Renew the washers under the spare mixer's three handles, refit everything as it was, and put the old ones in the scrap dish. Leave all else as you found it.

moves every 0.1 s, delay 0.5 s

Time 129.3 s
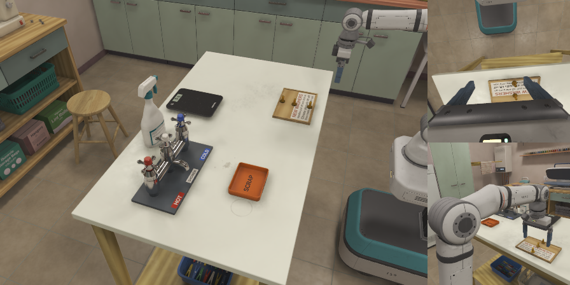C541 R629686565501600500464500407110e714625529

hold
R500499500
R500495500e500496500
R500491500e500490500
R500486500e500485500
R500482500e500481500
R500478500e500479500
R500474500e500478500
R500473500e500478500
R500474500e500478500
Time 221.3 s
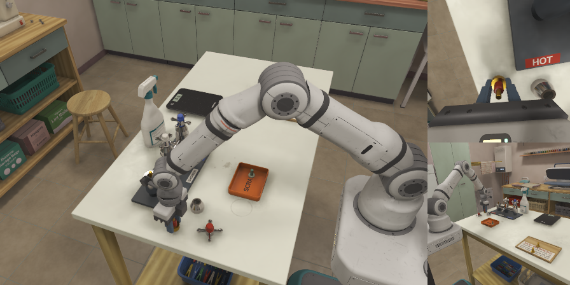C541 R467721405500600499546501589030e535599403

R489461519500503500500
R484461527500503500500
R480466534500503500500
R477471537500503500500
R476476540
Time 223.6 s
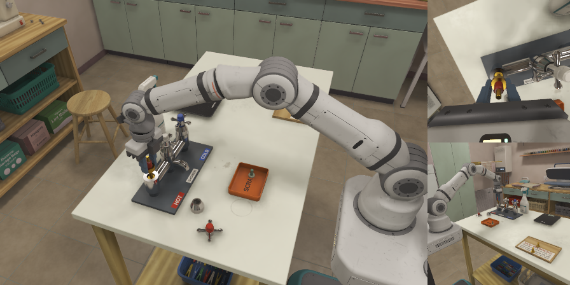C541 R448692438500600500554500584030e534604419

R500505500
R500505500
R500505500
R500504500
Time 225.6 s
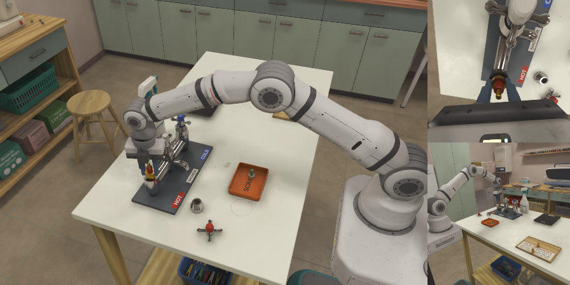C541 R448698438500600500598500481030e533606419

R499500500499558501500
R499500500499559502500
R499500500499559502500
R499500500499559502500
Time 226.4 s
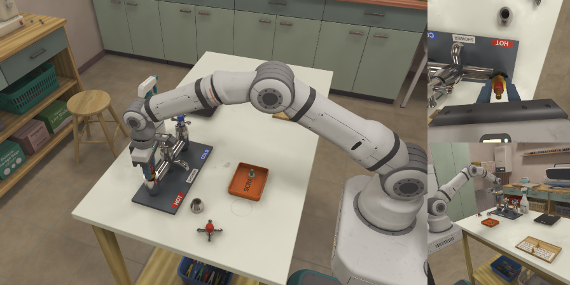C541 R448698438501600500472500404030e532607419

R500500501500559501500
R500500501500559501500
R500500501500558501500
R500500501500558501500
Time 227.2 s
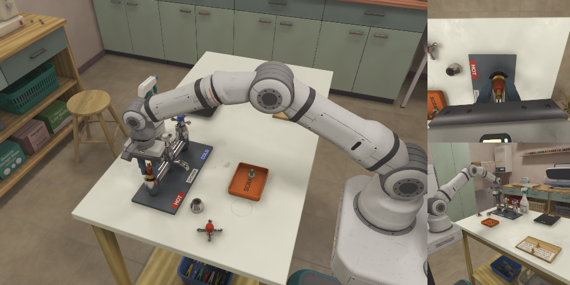C541 R448698438501600499407501538030e532607419

hold
hold
hold
R501500500500500501513
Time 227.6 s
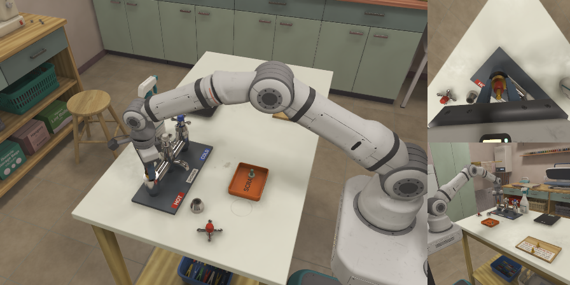C541 R448698438501600499461501592030e532607419

hold
hold
hold
R500499500
hold
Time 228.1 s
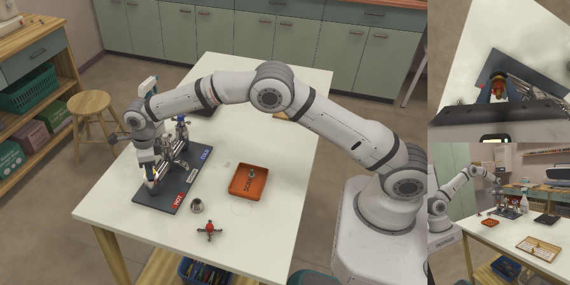C541 R448698438500600499480501598030e533607419

R500499500500492500500
R500499500501479500500
R500500500501465500500
R500500500501452500500
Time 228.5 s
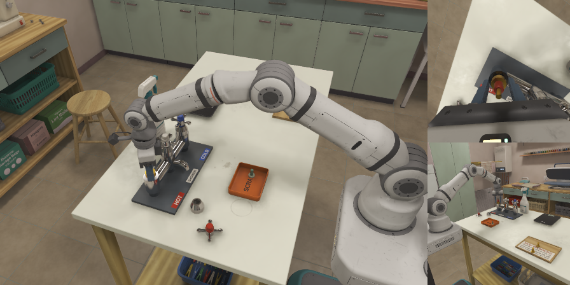C541 R448698438500600499480501598043e533606419

R500500500500445500500
R500499500500442500500
R500499500500442500500
R501500500501441500500
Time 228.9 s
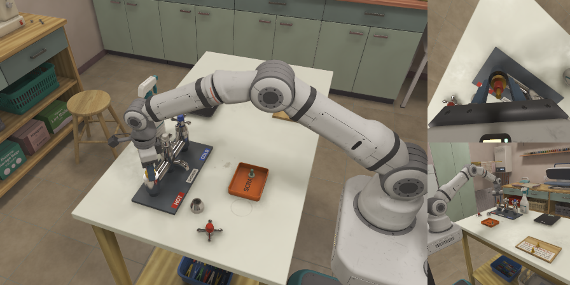C541 R448698438500600500461500592043e533606419

R501500500501441500500
R500500500501441500500
R500499500500442500500
R500500500500442500500
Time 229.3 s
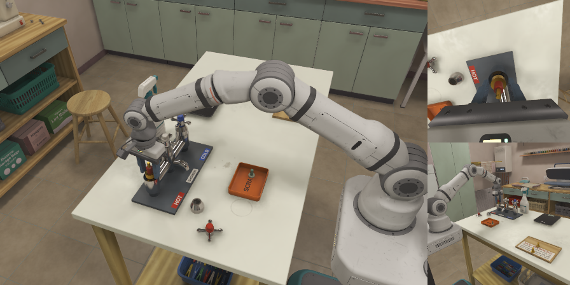C541 R448698438500600499408500538043e533606419

R500500500501442500500
R500500500501441500500
R501499499501441500500
R501499500501442500500
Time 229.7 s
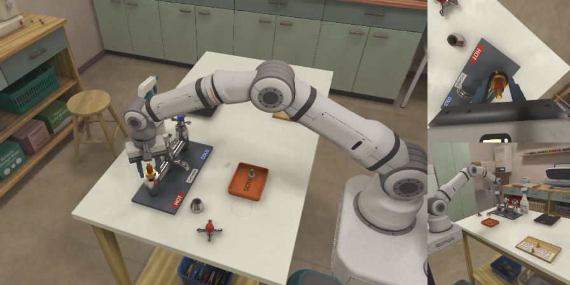C541 R448698438500600500410500457043e533606419

R500500500501442500500
R500500500500442500500
R500500500500441500500
R500499500501441500500
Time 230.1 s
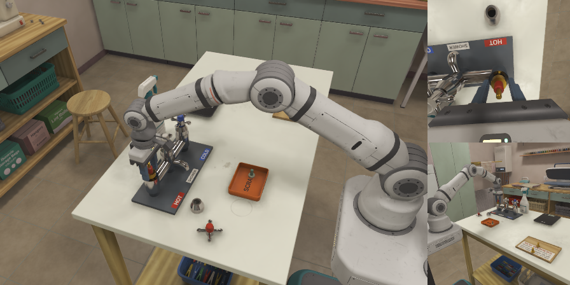C541 R448698438500600500472500404043e533606419

R500499500501442500500
R500500500501442500500
R501500500501441500500
R501500500501441500500
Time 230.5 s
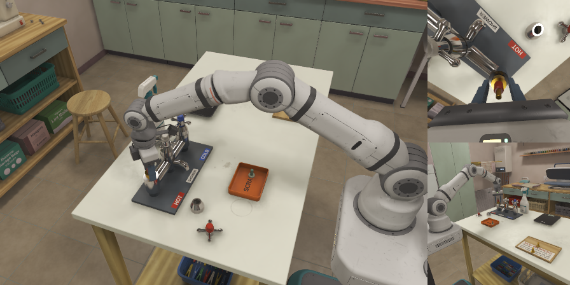C541 R448698438500600499552500414043e533606419

R500499500500442500500
R500500500500442500500
R500500500500447500500
R500500500501456500500
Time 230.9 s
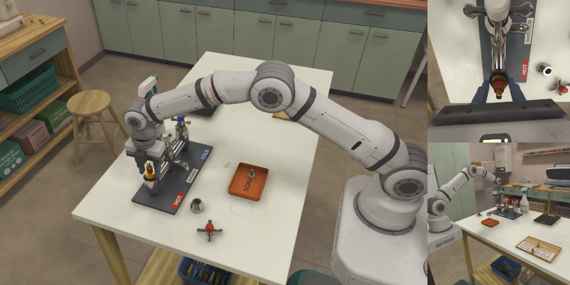C541 R448698438500600500598500481043e533606419

R500499500501470500500
R500500500500486500500
hold
hold
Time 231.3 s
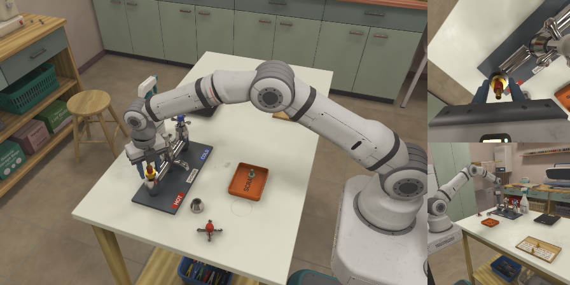C541 R448698438500600499580500560043e533607419

R501500500500500500478
hold
R500499500
hold
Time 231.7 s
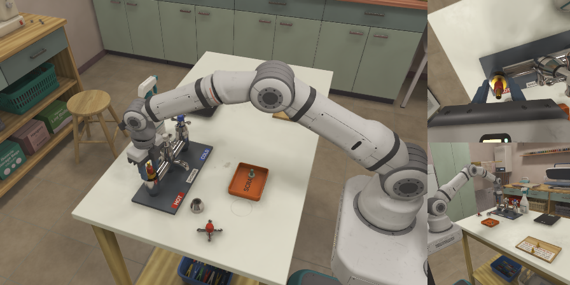C541 R448698438500600500554500584043e533607419

hold
hold
R500499500500508500500
R500499500500520500500
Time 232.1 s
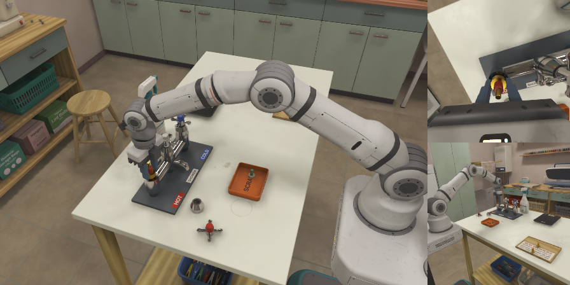C541 R448698438500600500554500584030e533607419

R500499500500535500500
R500499500500548500500
R500499500499556500500
R500499500499558500500
R500499500499558500500
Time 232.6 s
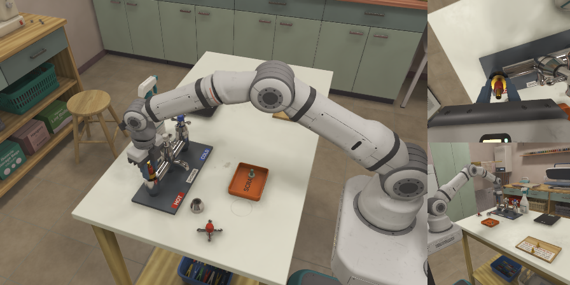C541 R448698438500600500557500582030e533607419

R500499500499558501500
R500499500499559501500
R500499500499559501500
R500499500499559501500
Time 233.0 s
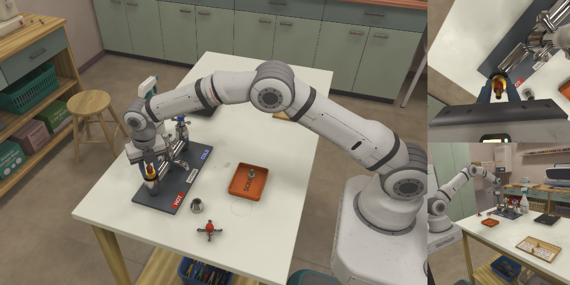C541 R448698438500600500594500533030e533607419

R500499500499559501500
R500499500499558501500
R500499500499558501500
R500499500499559501500
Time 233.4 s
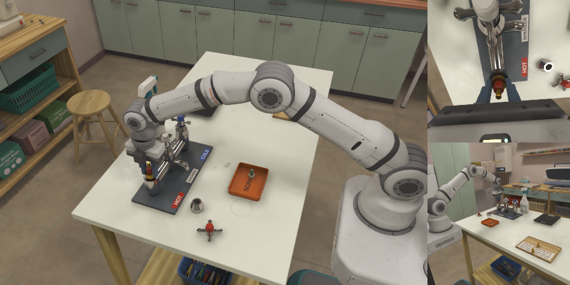C541 R448698438501600500588500452030e533607419

R500499500499559501500
R500499500499558501500
R500499500499558501500
R500499500500559502500
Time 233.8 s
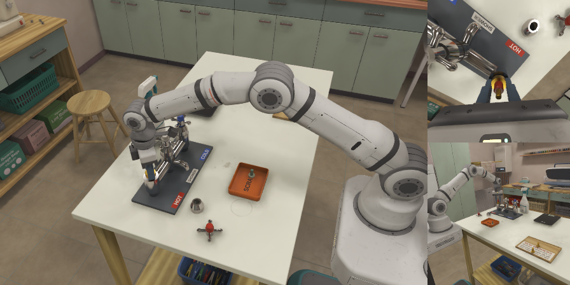C541 R448698438501600500524500403030e532607419

R500499500500559501500
R500499500500558501500
R500499500500558501500
R500499500500559501500
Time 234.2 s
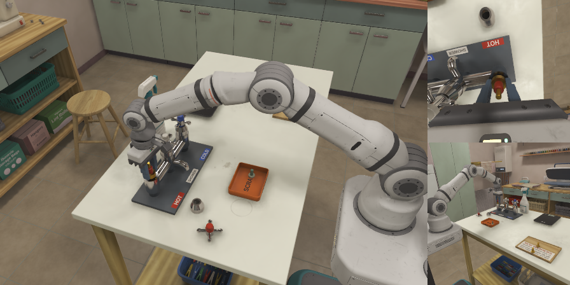C541 R448698438501600500444501417030e532607419

R500499500500559501500
R500499500500558501500
R500499500500558501500
R500499500500553501500
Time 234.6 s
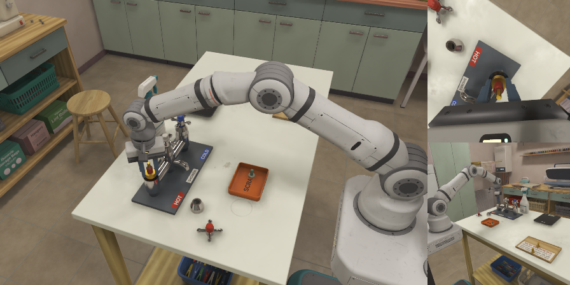C541 R448698438501600500401501486030e532607419

R500499500500544501500
R500499500500530501500
R500499500500515501500
hold
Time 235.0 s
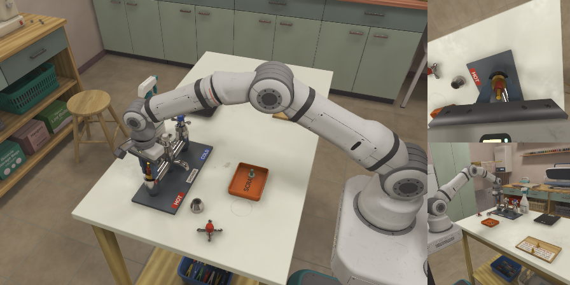C541 R448699438501600499423501564030e532607419

hold
hold
hold
R500499500500499501513
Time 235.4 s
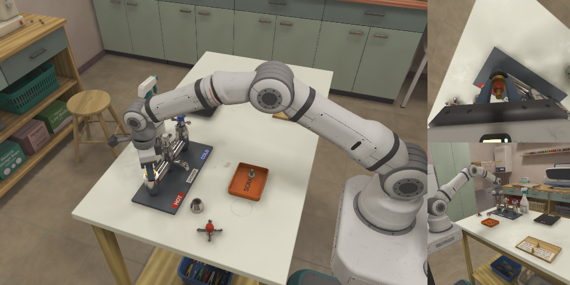C541 R448699438501600499476501597030e532607419

hold
hold
hold
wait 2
R500500500500493500500
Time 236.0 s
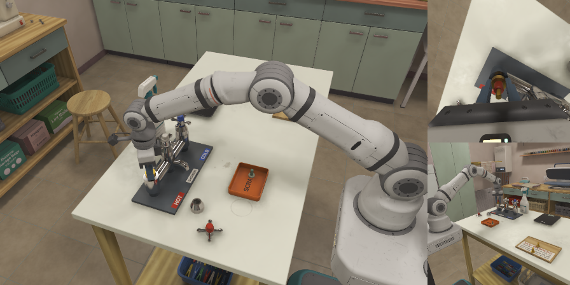C541 R448699438501600499479501598030e532607419

R500500500501480500500
R500500500501465500500
R501499500500452500500
R501499500500445500500
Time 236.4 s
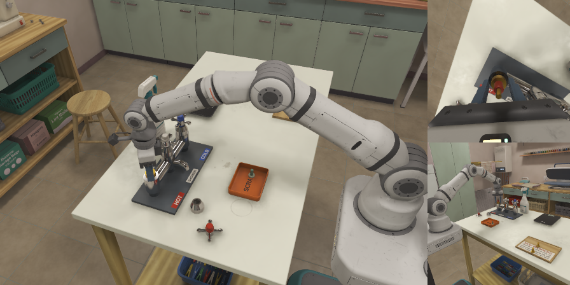C541 R448698438500600499479501598043e533607419

R500500500501442500500
R500500500501441500500
R500500500500441500500
R500499500500442500500
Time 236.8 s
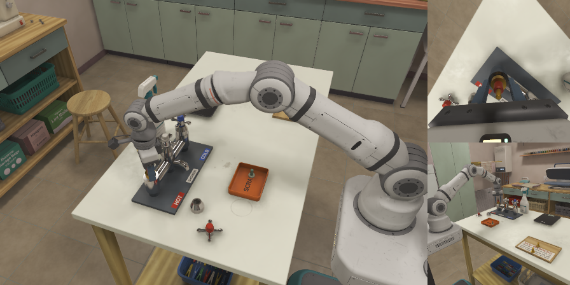C541 R448699438500600500454500589043e533607419

R500499500501442500500
R500500500501442500500
R501500500501441500500
R501500500500441500500
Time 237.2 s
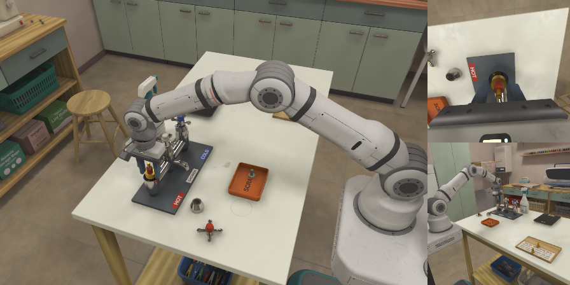C541 R448699438500600500404500528043e533607419

R500499500500442500500
R500500500501442500500
R500500500501442500500
R500499499501441500500
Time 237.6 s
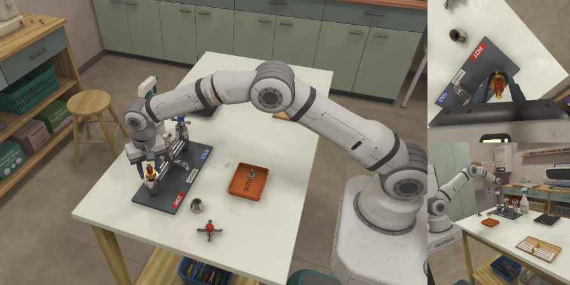C541 R448698438500600500415500448043e533607419

R500499500501441500500
R500500500501442500500
R501500500500442500500
R501500500500441500500
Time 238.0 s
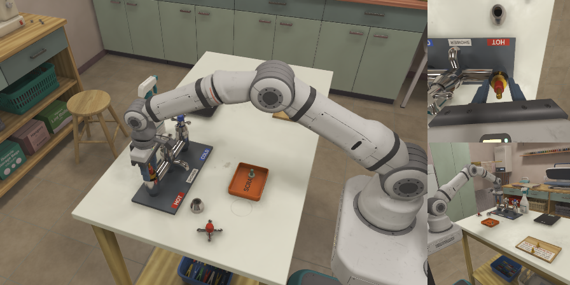C541 R448698438500600500481499402043e533607419

R500499500501441500500
R500499500501442500500
R500500500501442500500
R500500500500442500500
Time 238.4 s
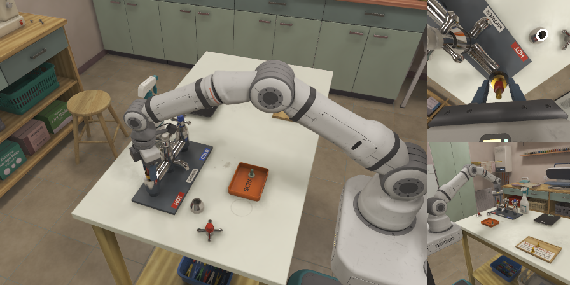C541 R448698438500600500561500420043e533607419

R500500500500441500500
R500500500501447500500
R501500500501456500500
R501499500500470500500
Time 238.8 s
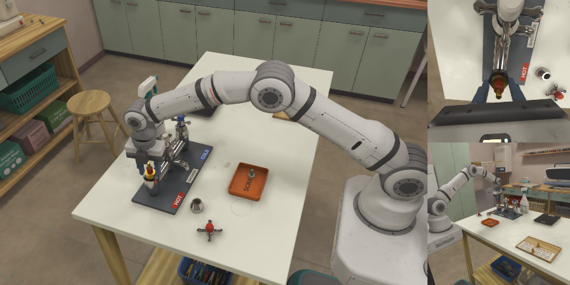C541 R448698438500600500600500492043e533607419

R500499500500486500500
hold
hold
R501500500500500500478
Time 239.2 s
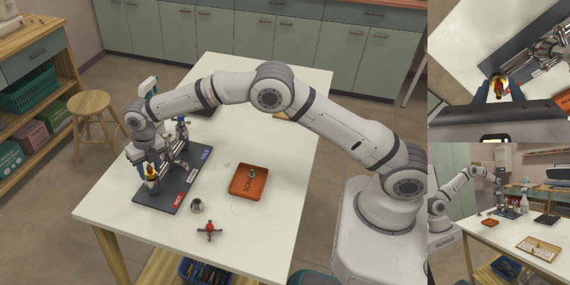C541 R448699438500600500575500566043e532607419

R501500500
hold
hold
hold
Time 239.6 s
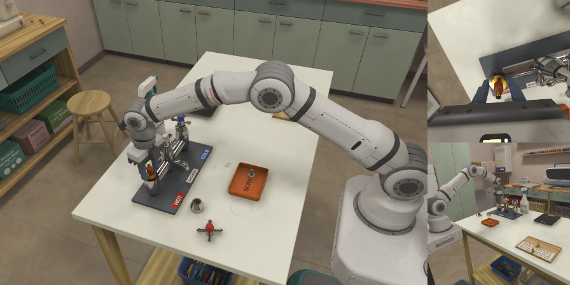C541 R448698438500600500554500584043e533607419

hold
hold
hold
R500500500500513500500
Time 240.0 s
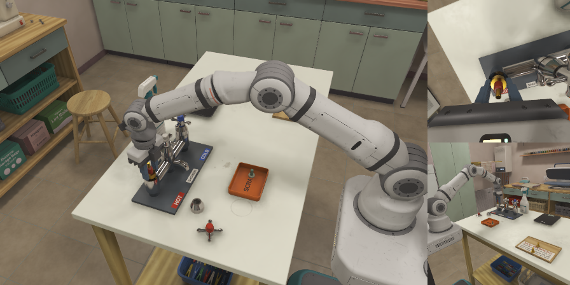C541 R448698438500600500554500584031e533607419

R500500500500527500500
R500500500499540500500
R500500500499548501500
R500500500499552501500
R500500500499553501500
R500500500499554501500
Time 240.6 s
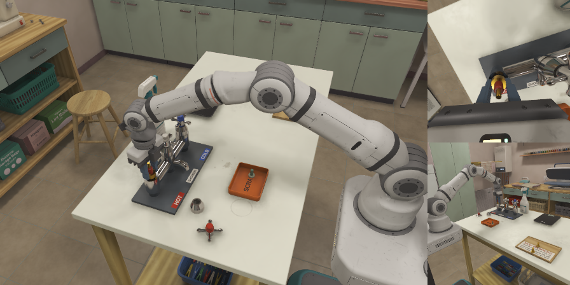C541 R448698438500600500559500581030e533607419

R500500500499554501500
R500500500499554501500
R500500500499554501500
R500500500499554501500
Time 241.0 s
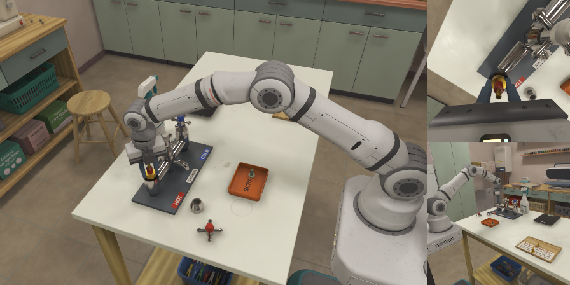C541 R448699438500600500596500529030e533607419

R500500500499554501500
R500500500499554501500
R500500500499554501500
R500500500499554501500
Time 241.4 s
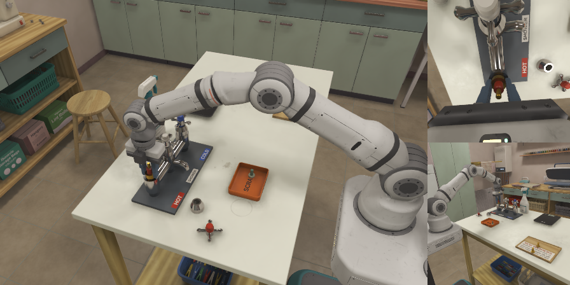C541 R448699438501600500589500454030e532607419

R500500500499554501500
R500500500499554501500
R500500500500554501500
R500500500500554501500
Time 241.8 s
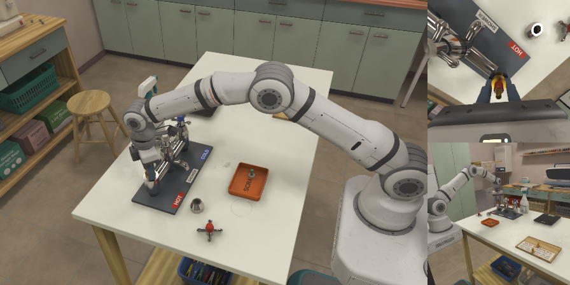C541 R448699438501600500532500405030e532607419

R500500500499552501500
R500500500500545501500
R500500500500537501500
R500500500500532501500
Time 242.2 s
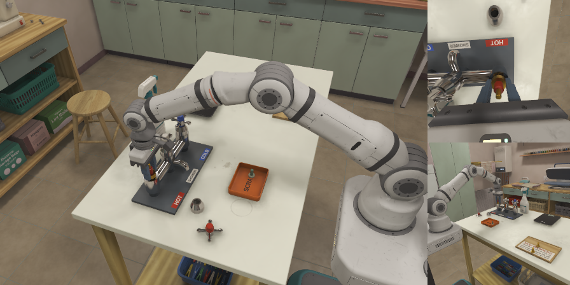C541 R448699438501600500457500410030e532607419

R500500500500531501500
R500500500500532501500
R500500500500532501500
R500500500500531501500
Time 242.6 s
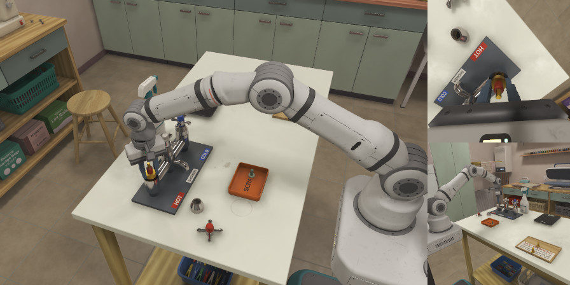C541 R448699438501600500408501461030e532607419

R500500500500531501500
R500500500500532501500
R500500500500532501500
R500500500500531501500
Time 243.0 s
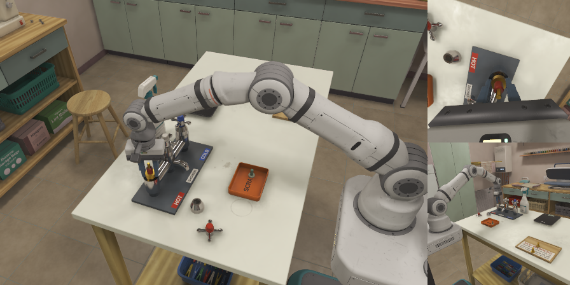C541 R448699438501600500400501506030e532607419

R500500500500531501500
R500500500500532501500
R500500500500532501500
R500500500500531501500
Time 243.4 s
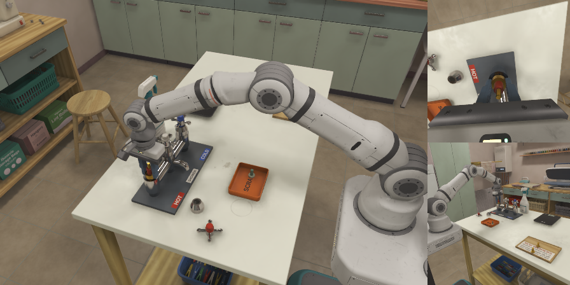C541 R448699438501600500413501549030e532607419

R500500500500529501500
R500500500500519501500
hold
hold
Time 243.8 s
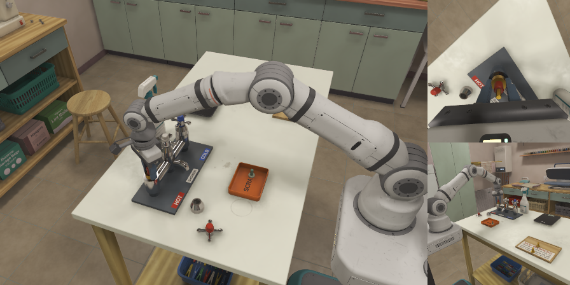C541 R448699438501600500443501582030e532607419

R500500500500500501500
R500500500500500500500
hold
hold
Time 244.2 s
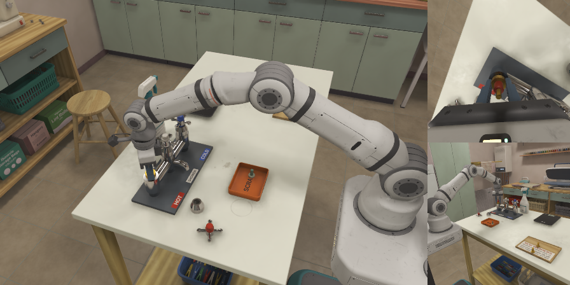C541 R448699438500600500478501598030e532607419

hold
R500500500500500500513
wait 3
R501499500500499500500
R500499500500489501500
R500499500500475501500
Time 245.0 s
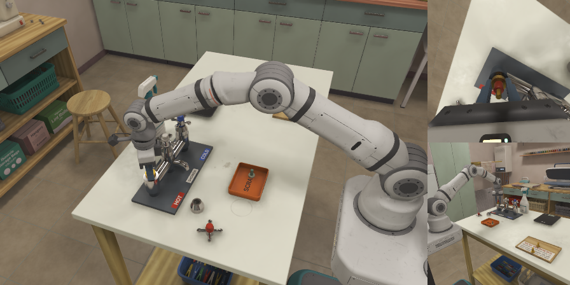C541 R448699438501600500480501598030e532607419

R500500500501460500500
R500500500501449500500
R500500500500444500500
R501499500500442500500
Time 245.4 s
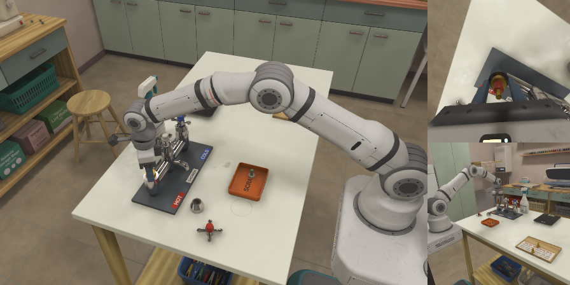C541 R448699438501600500479501598043e532607419

R501499500501441500500
R500499500501441500500
R500500500500442500500
R500500500500442500500
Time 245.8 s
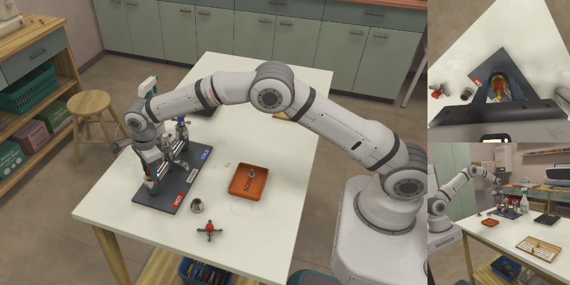C541 R448699438500600500434500575043e532607419

R500500500501442500500
R500499500501441500500
R500500500500441500500
R500500500500442500500
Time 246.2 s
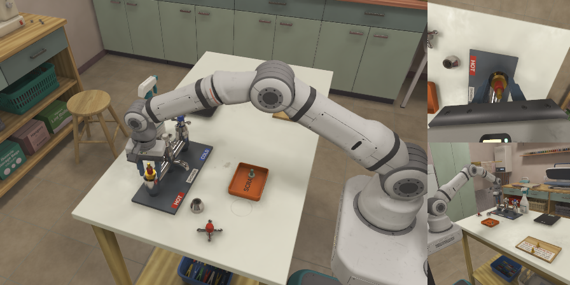C541 R448699438500600500400500501043e533607419

R501500500501442500500
R501499500501441500500
R500499500501441500500
R500500500501442500500
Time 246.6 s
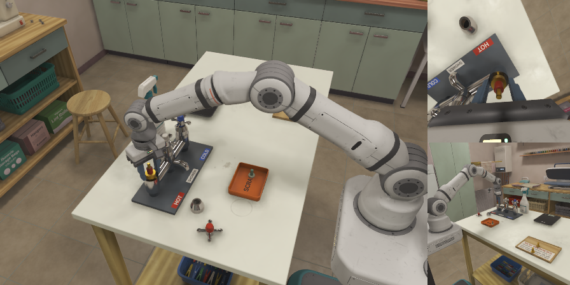C541 R448699438500600500432500427043e533607419

R500500500501442500500
R500500500500441500500
R500500500500441500500
R500500500501442500500
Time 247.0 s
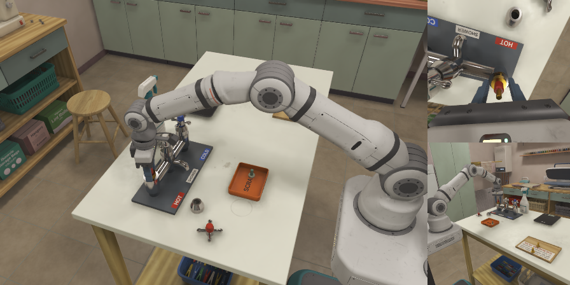C541 R448699438500600500509500400043e533607419

R501499500501442500500
R501499500501442500500
R500500500500441500500
R500500500500442500500
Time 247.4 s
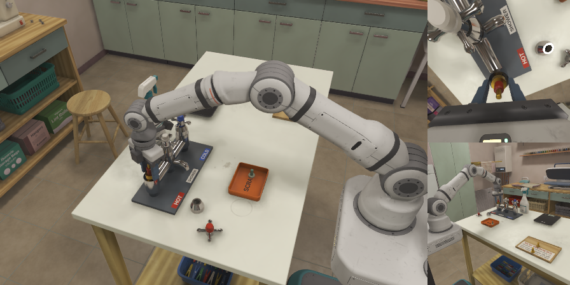C541 R448699438500600500580500440043e533607419

R500500500500450500500
R500499500501460500500
R500500500500475500500
hold
